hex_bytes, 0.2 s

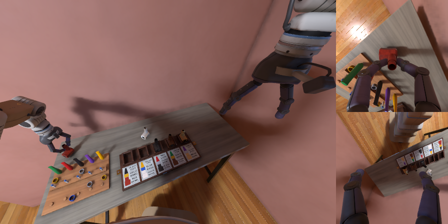R 227 207 224, 0 100 0, -99 0 10, 126, tips 0 -74 146, 0 74 147. L -586 582 335, 0 100 0, 21 0 98, 15, tips 0 16 146, 0 -15 146. Base. Head 6 43. Camera 655, 0 68 73, 100 0 0

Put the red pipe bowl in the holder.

80080080080080080000080080080080080080075D8157248017FE7B0FDD80085B829800786843800800800800800
